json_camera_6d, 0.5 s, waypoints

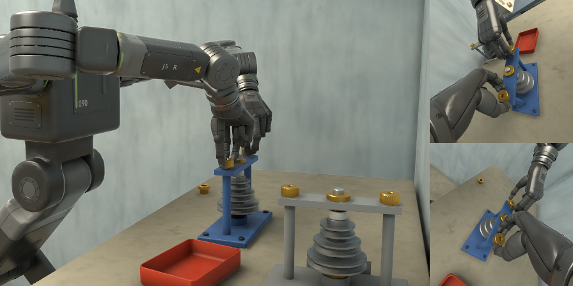R 24 34 1004, 0 99 15, 34 -14 93, 32, tips 16 23 124, 24 70 125, 6 70 125, -10 43 56, -22 41 51. L 78 10 1148, 1 99 16, -21 -15 97, 32, tips 16 -23 124, 23 -70 125, 6 -71 125, -10 -40 61, -22 -40 55. Base. Camera 1168, -1 -99 -15
{"right": {"position": [0.024, 0.034, 1.004], "rotation": [-0.939, -0.049, 0.341, 0.344, -0.144, 0.928], "gripper": 0.032, "thumb": [0.016, 0.023, 0.124], "index": [0.024, 0.070, 0.125], "middle": [0.006, 0.070, 0.125], "ring": [-0.010, 0.043, 0.056], "little": [-0.022, 0.041, 0.051]}, "left": {"position": [0.078, 0.010, 1.148], "rotation": [-0.979, 0.042, -0.201, -0.205, -0.152, 0.967], "gripper": 0.032, "thumb": [0.016, -0.023, 0.124], "index": [0.023, -0.070, 0.125], "middle": [0.006, -0.071, 0.125], "ring": [-0.010, -0.040, 0.061], "little": [-0.022, -0.040, 0.055]}, "base": [0.000, 0.000, 0.000]}

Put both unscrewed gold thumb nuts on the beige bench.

{"right": {"position": [0.023, 0.034, 1.004], "rotation": [-0.489, -0.134, 0.862, 0.872, -0.074, 0.484], "gripper": 0.033, "thumb": [0.015, 0.022, 0.125], "index": [0.024, 0.070, 0.125], "middle": [0.006, 0.071, 0.125], "ring": [-0.010, 0.041, 0.064], "little": [-0.021, 0.039, 0.057]}, "left": {"position": [0.079, 0.010, 1.148], "rotation": [-0.875, -0.067, 0.480, 0.485, -0.136, 0.864], "gripper": 0.033, "thumb": [0.016, -0.023, 0.124], "index": [0.023, -0.071, 0.125], "middle": [0.006, -0.071, 0.125], "ring": [-0.010, -0.040, 0.065], "little": [-0.022, -0.040, 0.059]}, "base": [0.000, 0.000, 0.000]}
